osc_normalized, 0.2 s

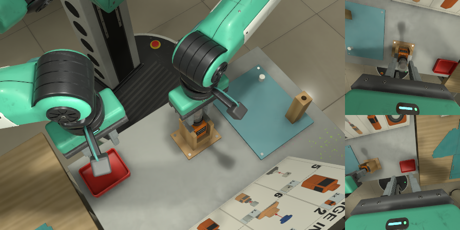R 415 -395 249, 1 1 -100, -25 -97 -1, 36. L 472 -196 134, 0 0 -100, -25 -97 0, 34. Camera 681 -474 856, -31 30 -90, 76 65 -4

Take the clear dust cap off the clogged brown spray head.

[0.000, 0.000, 0.000, 0.000, 0.000, 0.000, 0.34, 0.000, -0.002, -0.002, -0.016, -0.005, 0.000, 1.00]
